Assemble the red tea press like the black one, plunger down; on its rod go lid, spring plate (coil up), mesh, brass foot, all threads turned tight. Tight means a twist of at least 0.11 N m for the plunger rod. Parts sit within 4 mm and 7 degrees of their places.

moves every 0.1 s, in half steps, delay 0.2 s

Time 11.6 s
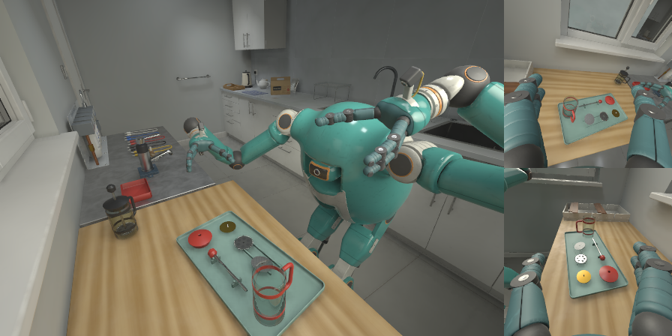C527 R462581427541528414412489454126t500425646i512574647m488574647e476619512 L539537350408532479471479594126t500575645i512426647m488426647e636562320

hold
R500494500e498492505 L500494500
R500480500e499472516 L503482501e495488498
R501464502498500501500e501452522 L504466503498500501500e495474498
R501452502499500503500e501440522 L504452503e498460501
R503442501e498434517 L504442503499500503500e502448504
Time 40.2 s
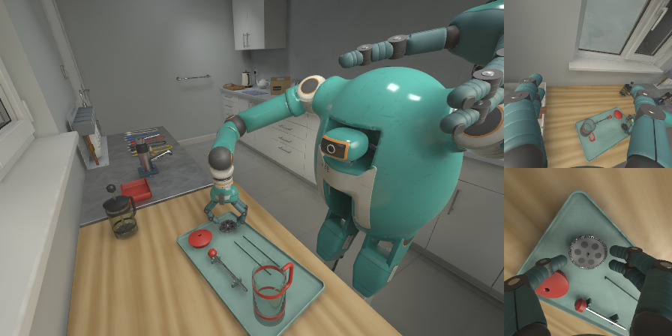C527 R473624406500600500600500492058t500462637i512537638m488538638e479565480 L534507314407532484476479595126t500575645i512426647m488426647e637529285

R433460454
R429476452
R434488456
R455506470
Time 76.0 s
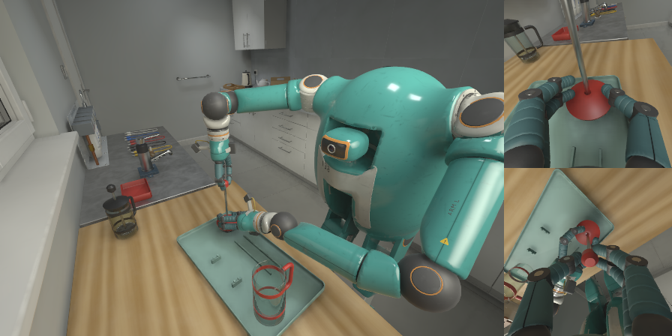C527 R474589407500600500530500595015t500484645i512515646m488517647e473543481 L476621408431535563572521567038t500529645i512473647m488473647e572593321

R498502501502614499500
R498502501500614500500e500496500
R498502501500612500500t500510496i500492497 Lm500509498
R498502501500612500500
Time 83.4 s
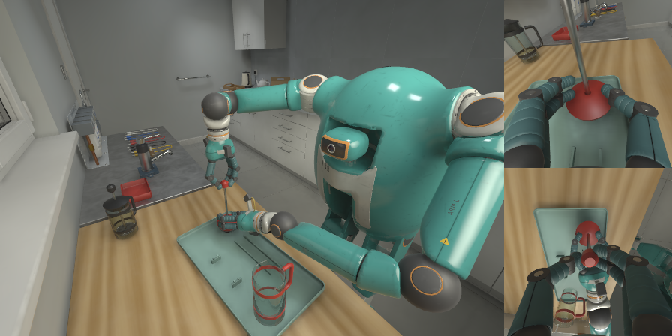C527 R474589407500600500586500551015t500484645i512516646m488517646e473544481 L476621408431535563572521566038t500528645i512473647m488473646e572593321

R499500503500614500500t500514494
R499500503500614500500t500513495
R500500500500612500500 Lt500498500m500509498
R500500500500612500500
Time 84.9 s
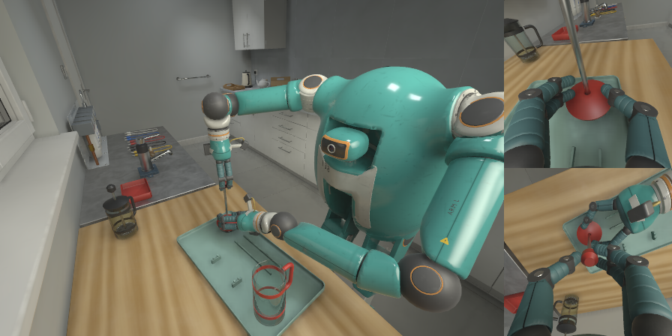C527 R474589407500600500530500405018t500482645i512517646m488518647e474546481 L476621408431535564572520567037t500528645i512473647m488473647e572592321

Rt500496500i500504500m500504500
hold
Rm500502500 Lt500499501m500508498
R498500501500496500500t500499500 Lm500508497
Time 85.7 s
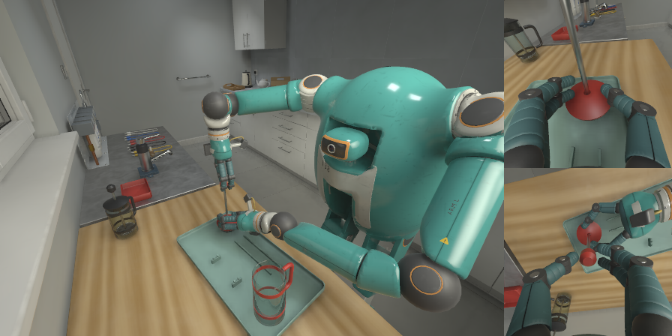C527 R474589407500600500556500417028t500477645i512522646m488522647e474545481 L476621408431535564572520567037t500527646i512473647m488473646e572592321

R497502499500386500500 Lt500500499
R497500499500388500500
R499500498500388500500
R499500498500386500500
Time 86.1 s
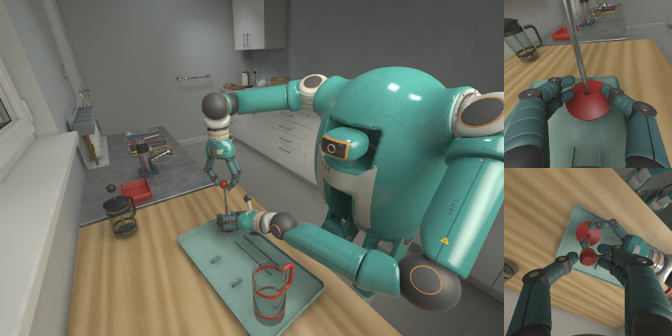C527 R474589407500600500599500485028t500477645i512522646m488522647e473544481 L476621408431535564572520567038t500528645i512473647m488473646e572592321

R499502498500386500500
R499502498500386500500 Lm500509499
R499502498500388500500
R499500498500386500500
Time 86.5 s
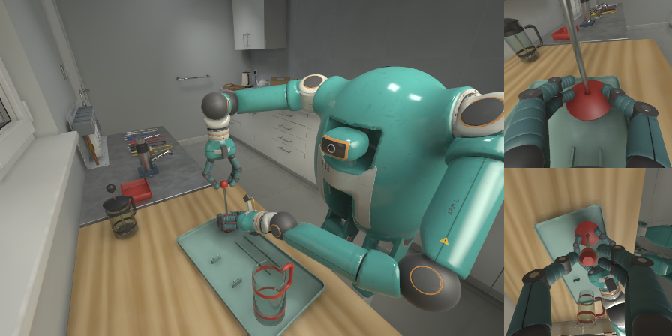C527 R474589407500600500578500563028t500477645i512522646m488522647e473544481 L476621408431535563572520567038t500528645i512473647m488473646e572592321

R500500500500386500500
R498502501500388500500
R498502501500388500500
R500500500500388500500 Lt500499501
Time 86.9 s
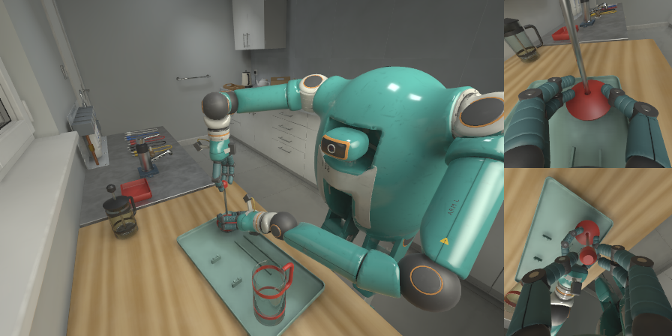C527 R474589407500600500505500600028t500477645i512522646m488522647e473543481 L476621408431535563572520567038t500528645i512473647m488473647e572592321

R500500500499386498500
R500500500499386498500
R498502501500386500500
R498502501500386500500
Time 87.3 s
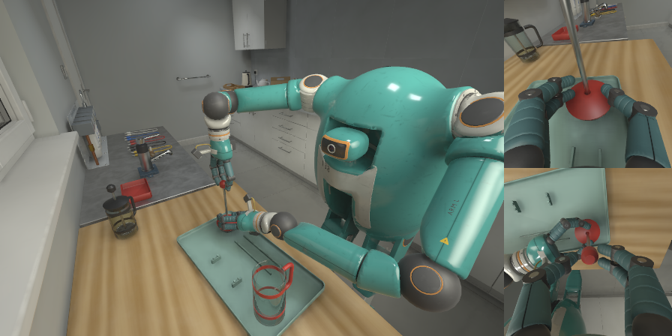C527 R474589407500600500430500571028t500477645i512522646m488522647e473542481 L476621408431535564572520567037t500528646i512473647m488473647e572592321

R498500501500388500500
R498500501500388500500
R498502501499386498500
R498502501499386498500 Lt500500499
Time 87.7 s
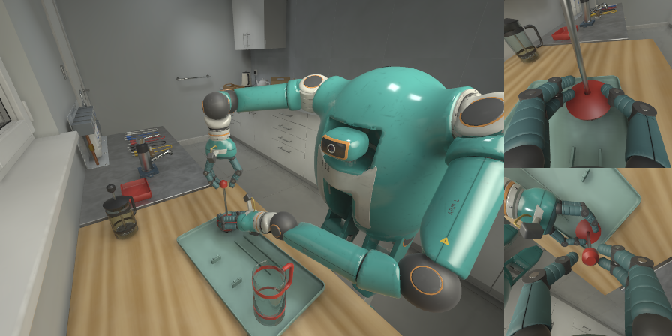C527 R474589407500600500400500496028t500477645i512522646m488522647e473542481 L476621408431535564572520567037t500528646i512473647m488473647e572592321

R498502501500388500500 Lm500508498
R498500501500388500500t500502500i500498500m500497500
R497500499500388500500t500505500i500495500m500494500
R496502500500390500500
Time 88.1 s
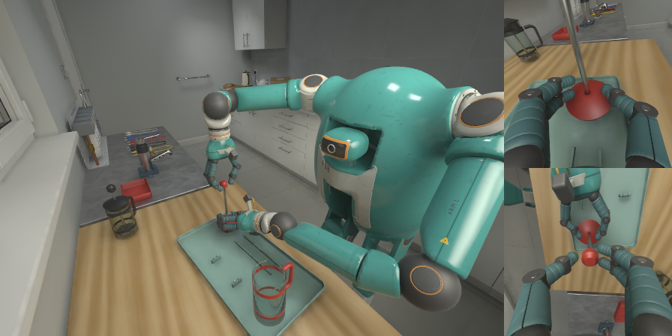C527 R474589407500600500436500423027t500477645i512522646m488522647e473541482 L476621408431535563572520567038t500528645i512473647m488473646e572592321

R498502501500424500500t500505500i500495500m500494500
Rt500502499i500499499m500498499
R500502500500530500500t500509496i500493497m500493497
R499502498500582500500t500515493i500488495m500488495 Lt500499501m500507499
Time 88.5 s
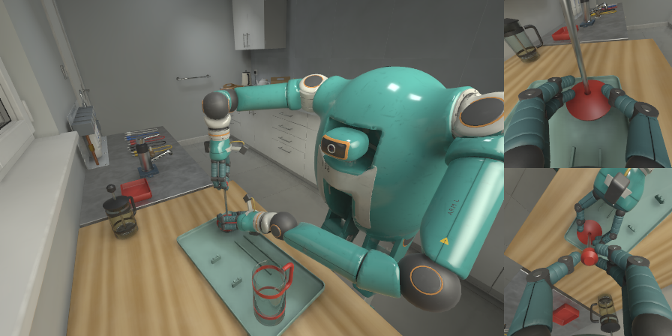C527 R474589407500600500485500401018t500482646i512518647m488517647e473541482 L476621408431535563572520567038t500529645i512473647m488474646e572592321

R499500498500606500500t500516493i500488496m500487495
R499500498500612500500t500515494e500494500
R500500500500614500500t500517493i500488496m500486495
R497500499500614500500t500518492i500487495m500484494
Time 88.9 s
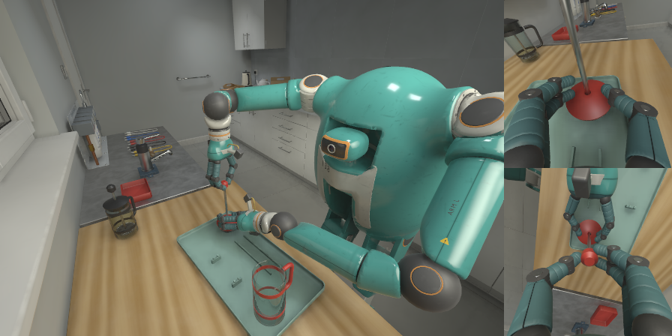C527 R474589407500600500426500433015t500484644i512516646m488516646e473541482 L476621408431535564572520567038t500528646i512473647m488473647e572592321

R499500498499614498500
R499500498499612498500
R499500498500612500500
R497500499502614499500
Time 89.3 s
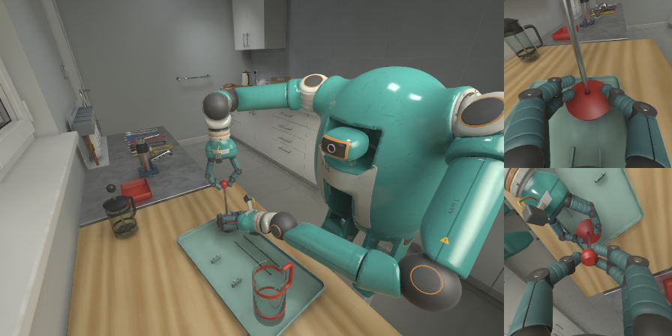C527 R475589407500600500401500510015t500484644i512516646m488516646e473541482 L476621408431535564572520567038t500528646i512473647m488473647e572592321

R497500499500614500500
R497500499500614500500t500516493m500485494
R498500501500614500500t500514494i500489496m500487495
R498500501502612499500t500516493i500488495m500485494 Lt500500499
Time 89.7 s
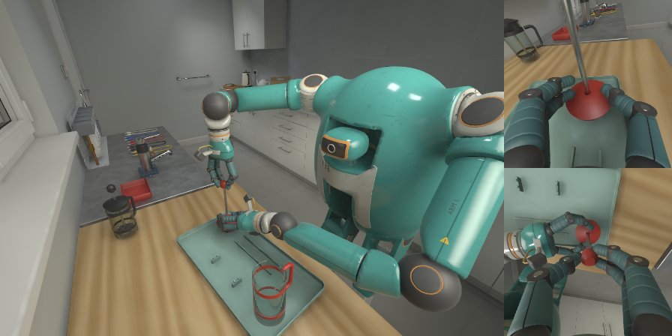C527 R474589407500600500441500581015t500484644i512516646m488516646e473542481 L476621408431535564572520567038t500528646i512473647m488473647e572592321

R497500499502612499500
R497500499500614500500t500512495i500491497m500488496
R498500501500614500500t500511496i500492497m500490496 Lm500506499
R498500501500614500500 Lt500499500
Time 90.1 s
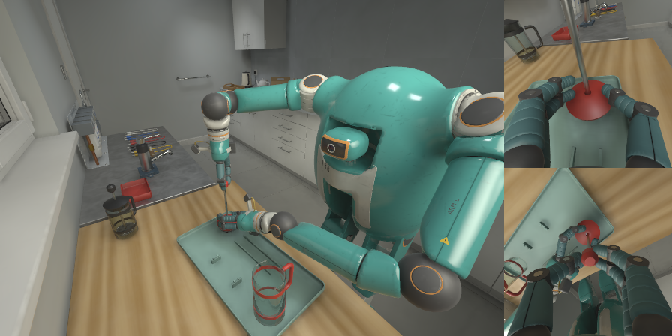C527 R474589407500600500520500598015t500484644i512516646m488516646e473543481 L476621408431535563572521566038t500529645i512473647m488474646e572592321

R498500501502614499500t500513495i500490497m500488496
R498500501502614499500t500515494i500489496m500487495
R498500501500614500500t500517492i500488495m500485494
R498500501500614500500t500516493
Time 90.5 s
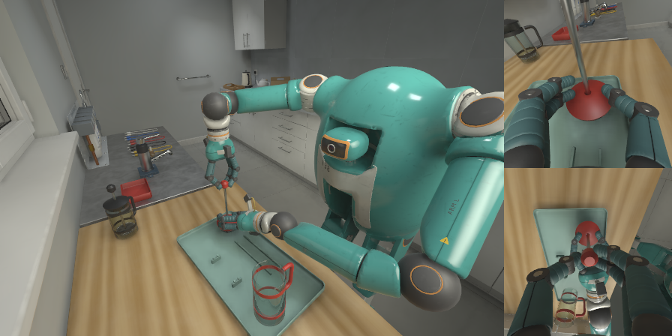C527 R474589407500600500586500551015t500483645i512516646m488516646e473544481 L476621408431535563572521567038t500529645i512473647m488474646e572592321

R499500503502612499500i500489496m500486495
R500498500502612499500e498496501 Lt500499501
R500498500500614500500
R498500501500614500500 Lm500506499
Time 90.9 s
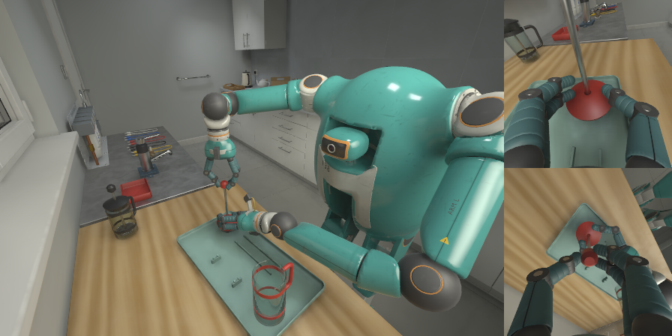C527 R474589407500600500596500471015t500484645i512515646m488516646e473544481 L476621408431535563572521567038t500528645i512473647m488473646e572592321

R498500501500614500500 Lt500499500m500506499
R500498500500610500500 Lt500499500
R500498500500576500500
R498500501500532500500
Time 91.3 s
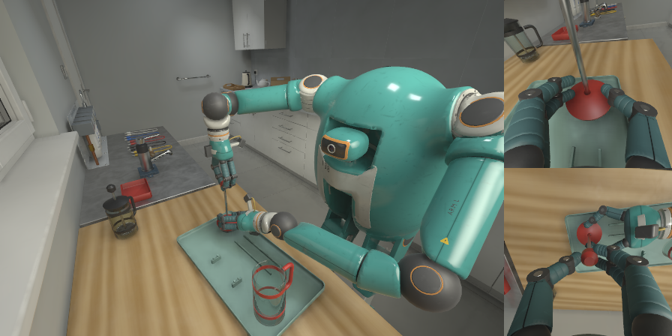C527 R474589407500600500543500410015t500484645i512516646m488516646e474545481 L476621408431535564572520567038t500528646i512473647m488473647e572592321

Rt500511495i500492497m500489496
Rt500510497i500493498m500491497
Rt500509497i500494498m500492497
Rt500504499i500498499m500497499
R500498500t500500499i500501500m500501500
Rt500499500i500502500m500502500
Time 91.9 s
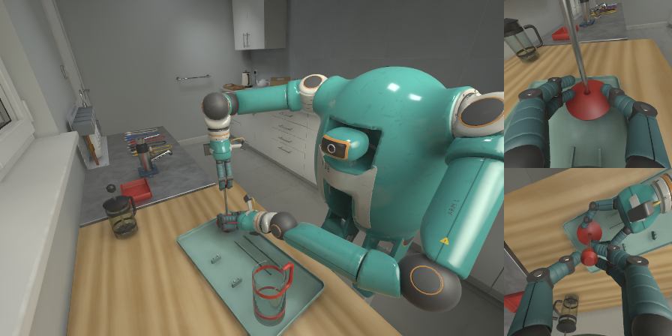C527 R474589407500600500530500405016t500483645i512516646m488517646e474545481 L476621408431535564572520567038t500528646i512473647m488473647e572592321

R499500498t500497500i500503500m500503500
Rt500497500i500503500m500503500
hold
hold
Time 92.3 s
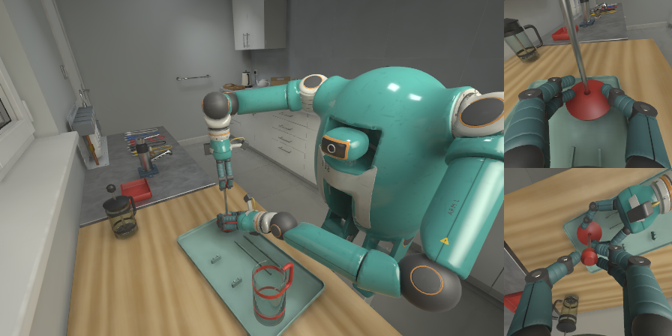C527 R474589407500600500530500405022t500480645i512519646m488520647e474545481 L476621408431535564572520567038t500528646i512473647m488473647e572592321

R498502501500498500500t500499500i500502500m500501500 Lt500500499
R497500499500464500500t500499500m500501500 Lt500500499
R497500499500418500500t500498500 Lt500501500
R497500499500394500500m500501500 Lt500500501
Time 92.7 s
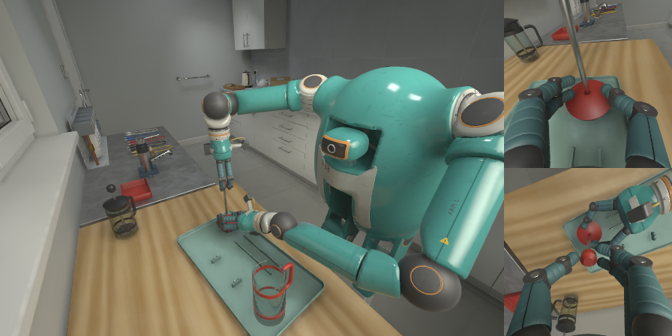C527 R474589407500600500540500408026t500478645i512521646m488521647e474545481 L476621408431535564572520567038t500528645i512473647m488473647e572592321

R497502499500388500500i500501500
R497502499500386500500
R497502499500386500500
R499500498500388500500
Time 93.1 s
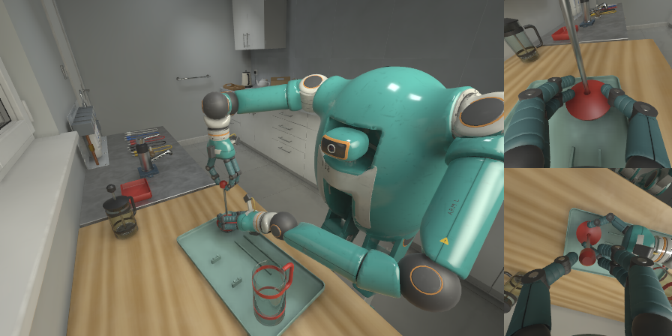C527 R474589407500600500594500465028t500477645i512522646m488522647e473544481 L476621408431535564572520567038t500528646i512473647m488473647e572592321

R499500498500388500500
R499500498500386500500
R497502499500386500500
R499502498500386500500
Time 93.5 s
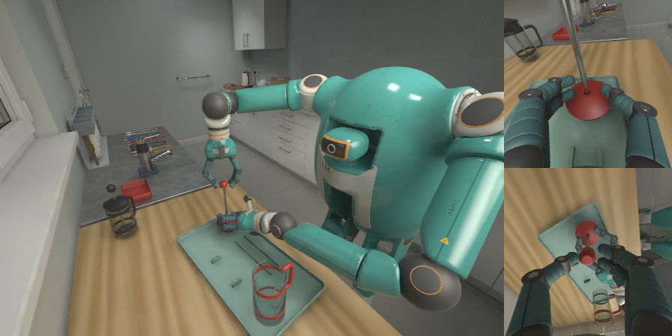C527 R474589407500600500589500546028t500477645i512522646m488522647e473543481 L476621408431535564572520567038t500528646i512473647m488473647e572592321

R499502498500386500500 Lm500506498
R500500500500388500500 Lt500501500
R500500500500388500500
R500500500500386500500
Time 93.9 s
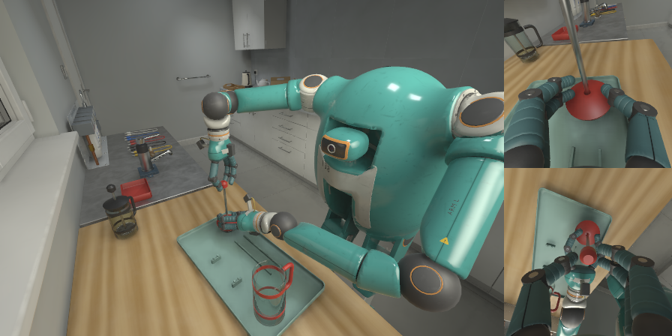C527 R474589407500600500526500597028t500477645i512522646m488522647e473543481 L476621408431535564572520567038t500528646i512473647m488473646e572592321

R499502498500386500500
R498502501500388500500 Lm500507499
R498500501500388500500
R498500501500388500500
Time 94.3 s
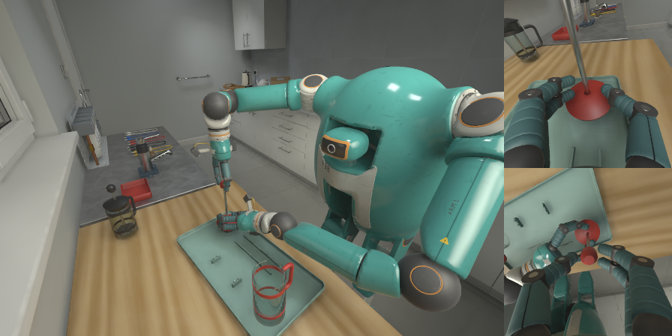C527 R474589407500600500446500584028t500477645i512522646m488522647e473542481 L476621408431535564572520567038t500528645i512473647m488473646e572592321

R500502500500386500500
R498502501500386500500
R498500501500386500500 Lm500507500
R498500501499386498500
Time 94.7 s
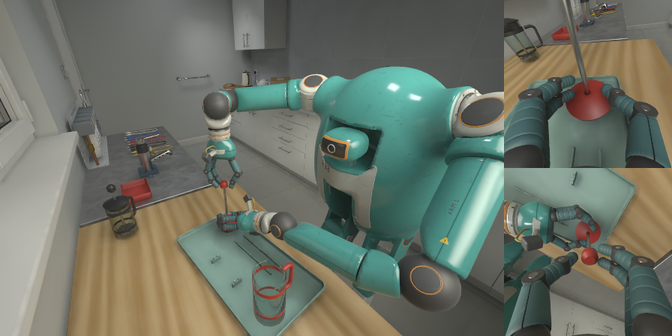C527 R474589407499600500401499517028t500477645i512522646m488522647e473542481 L476621408431535564572520567038t500528645i512473647m488473646e572592321

R498502501500386500500
R496502502500388500500 Lm500506499
R498502501500388500500t500502500i500498500m500497500
R498500501500388500500t500504500i500496500m500494500
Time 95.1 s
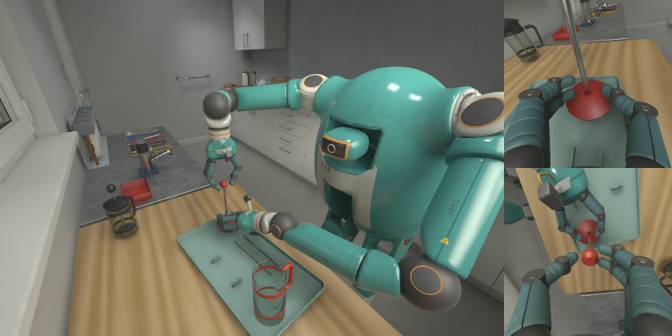C527 R474589407500600500422499438028t500477645i512522646m488522647e473541482 L476621408431535563572520567038t500528645i512473647m488473647e572592321

R498500501500388500500t500504500i500496500
R497502499502422499500t500504500i500496500m500494499
R497502499502470499500t500504500i500496500m500500499
R500502500500532500500t500502500i500499500m500499499
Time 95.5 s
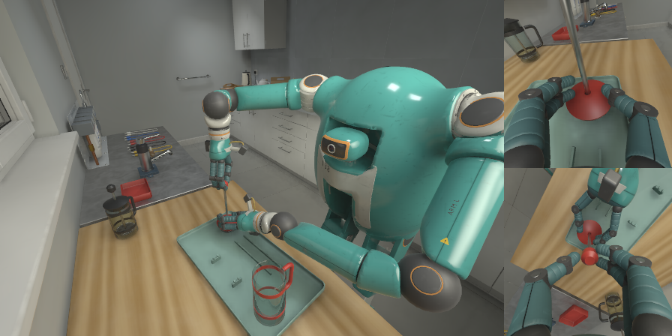C527 R474589407500600500483500401020t500481645i512519646m488517647e473541482 L476621408431535563572520567038t500528645i512473647m488473647e572592321

R500500500500582500500t500506497i500496498m500494498
R500500500500608500500t500513495i500490497m500487496
R499500498500612500500t500514494i500489496m500485495
R499500498500614500500t500516493i500488495m500485494 Lt500500501
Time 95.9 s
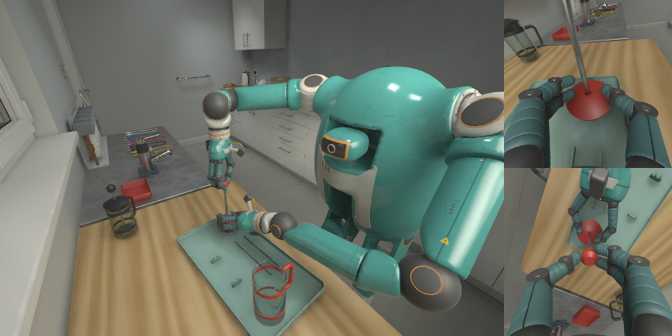C527 R474589407500600500441500420016t500483645i512517646m488517646e473541482 L476621408431535563572520567038t500528645i512473647m488473647e572592321

R499500498500614500500t500517492i500488495m500484494
R499500498500614500500t500518492i500487495m500483494 Lm500505499
R497500499500612500500 Lm500505498
R497500499500614500500
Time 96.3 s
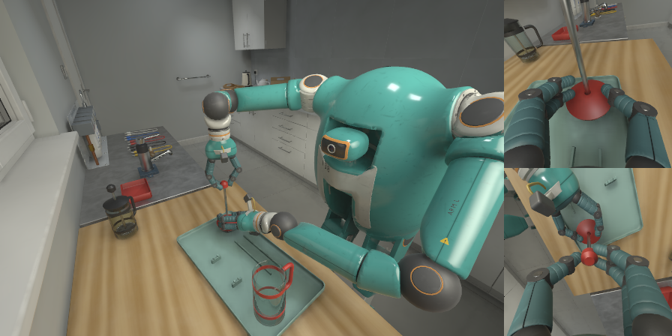C527 R475589407500600500401500490015t500484644i512515646m488516646e473542481 L476621408431535564572520567038t500528646i512473647m488473647e572592321

R497500499500612500500e498494501
R499500498500614500500t500515494i500490497m500486495
R499500498500614500500t500516493i500489496m500485494 Lt500501500
R497500499500614500500t500514494i500490496m500486494 Lm500506499
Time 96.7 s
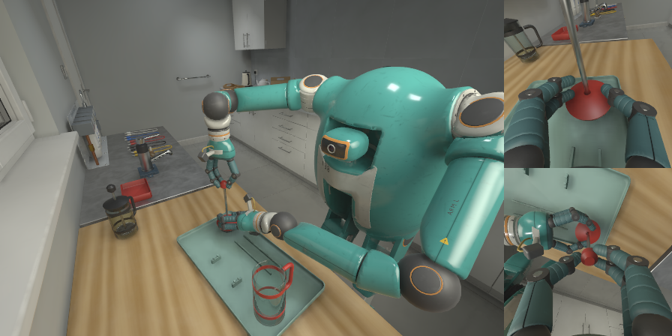C527 R474589407500600500425500567015t500483644i512516646m488516646e473542481 L476621408431535564572520566038t500528646i512473647m488472646e572593321

R498500501500612500500t500516493i500489496m500485494
R498500501500614500500t500514495i500491497m500487495
R497500499500614500500t500515494i500489496m500485495
R496500500502614499500 Lm500506500
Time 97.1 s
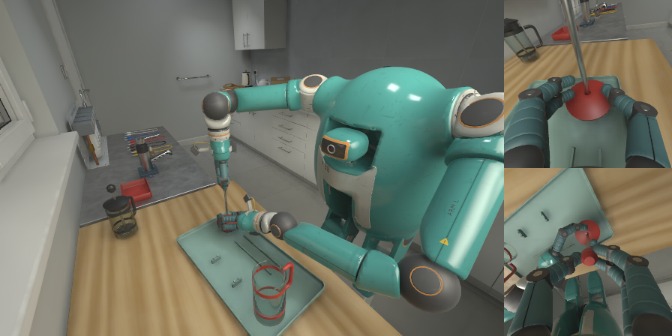C527 R474589407500600500499500600015t500483645i512516646m488516646e473542481 L476621408431535564572520566038t500528646i512473647m488473646e572593321

R498500501502614499500i500490496m500486494 Lt500500499
R498500501500612500500
R498500501500614500500
R498500501500614500500
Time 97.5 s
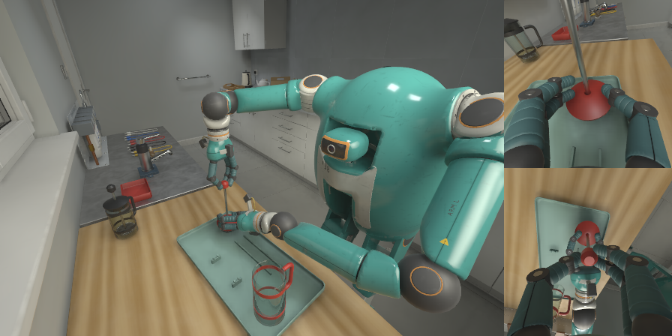C527 R474589407500600500573500568015t500483645i512515646m488515646e473543481 L476621408431535563572520567038t500529645i512473647m488473647e572593321

R498500501500612500500 Lt500499500
R498500501500614500500
R498500501502614499500 Lt500499501
R500500500502614499500
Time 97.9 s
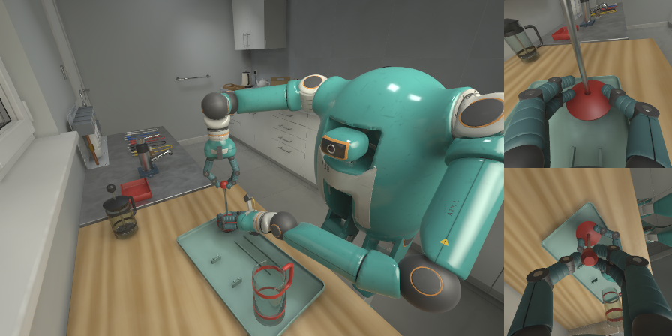C527 R474589407500600500600500491015t500483645i512515646m488515646e473544481 L476621408431535563572520567038t500529645i512473647m488473647e572593321

R500500500500612500500
R501500502500612500500
R499500503500610500500
R498500501500576500500
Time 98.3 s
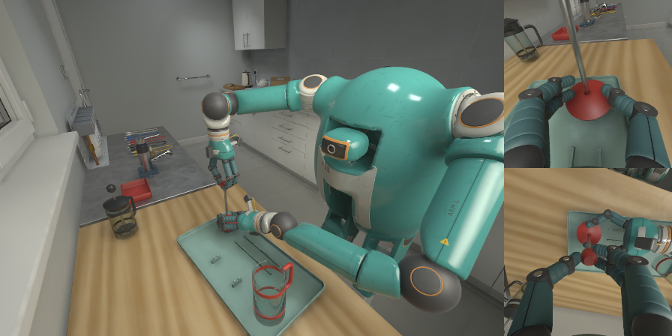C527 R474589407500600500561500421015t500483645i512515646m488515646e473545481 L476621408431535564572520567038t500528646i512473647m488473647e572593321

R499500498500532500500
Rt500511496i500494498m500489497
Rt500510496i500495498m500490497
R498500501t500508497m500492497 Lm500507498
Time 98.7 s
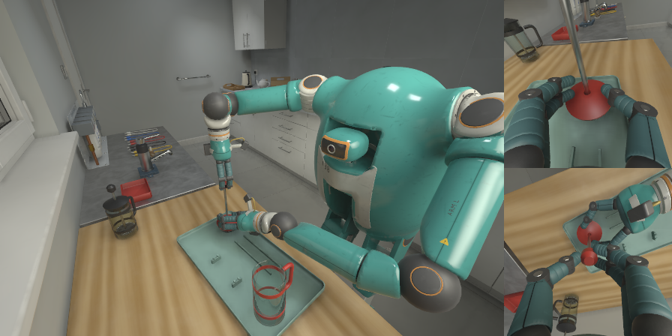C527 R474589407500600500530500405016t500483645i512516646m488516647e473545481 L476621408431535564572520567038t500528646i512473647m488473647e572593321

Rt500504499i500498500m500496499
Rt500499500i500500499m500500499
Rt500498500i500502500m500502500
Rt500497500i500503500m500503500
Rt500497500i500504500m500504500
Ri500503500
Rm500503500
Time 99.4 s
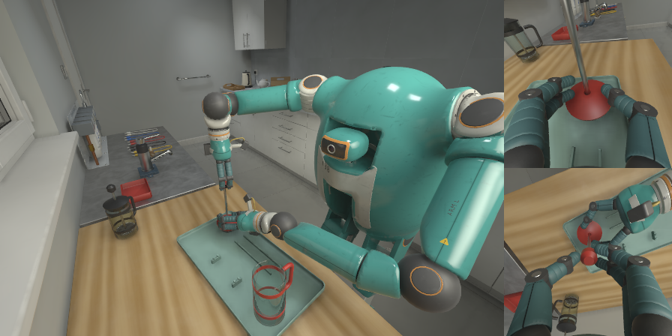C527 R474589407500600500530500405021t500480645i512518646m488518647e473545481 L476621408431535564572520567038t500528646i512473647m488473646e572593321

R497500499500498500500t500499500i500502500
R497500499500462500500t500499500
R497500499500418500500
R497500499500394500500
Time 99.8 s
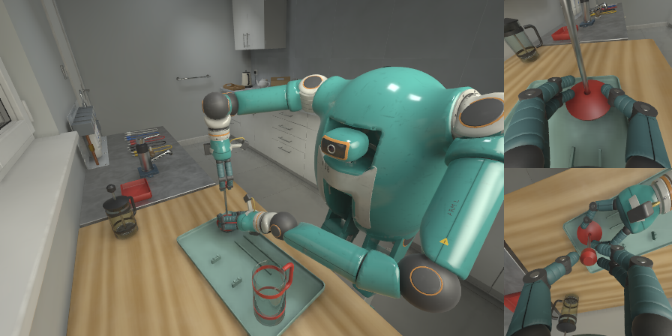C527 R474589407499600500540500408027t500478645i512521646m488522647e473545481 L476621408431535564572520567038t500528646i512473647m488473646e572593321

R497500499500388500500
R499502498502386499500 Lm500508499
R499502498502388499500
R499502498500388500500
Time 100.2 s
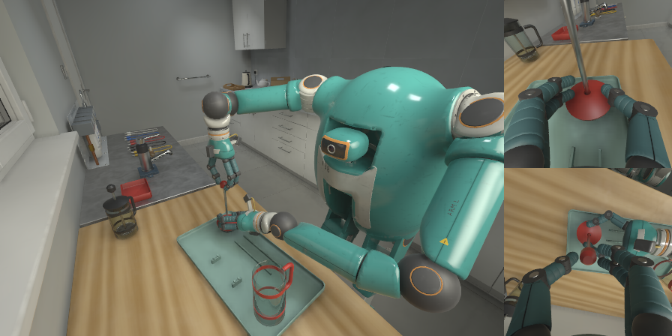C527 R474589407500600500590500456027t500477645i512522646m488522647e473544481 L476621408431535564572520567038t500528646i512473647m488473646e572593321

R497500499499388498500
R497500499500386500500
R499502498500386500500
R499502498500386500500
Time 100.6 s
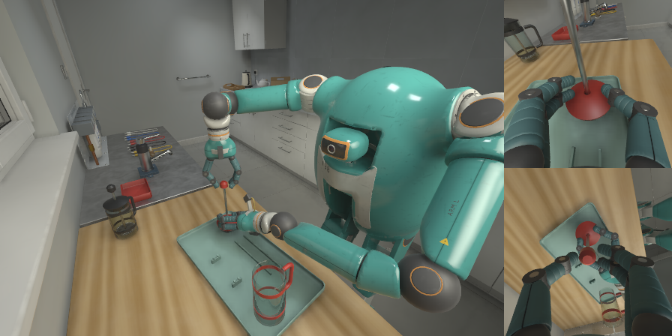C527 R474589407500600500593500536027t500477645i512522646m488522647e473543481 L476621408431535563572520567038t500528646i512473647m488473647e572593321

R500500500500386500500
R500500500500386500500
R500502500500386500500
R499502498499388498500
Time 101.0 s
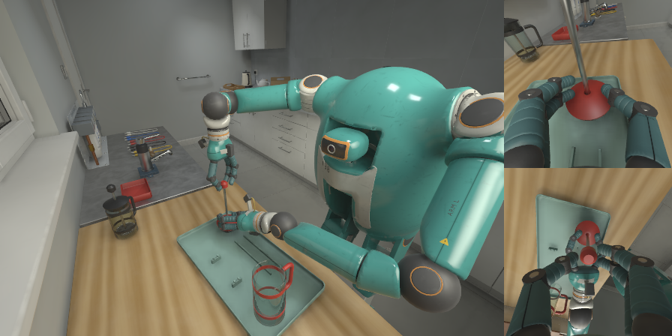C527 R474589407500600500535500594027t500477645i512522646m488522647e473543481 L476621408431535564572520567038t500528646i512473647m488473647e572593321

R499500498499388498500 Lt500500499
R498500501500386500500 Lm500508498
R498502501500386500500
R500502500500386500500 Lt500499500
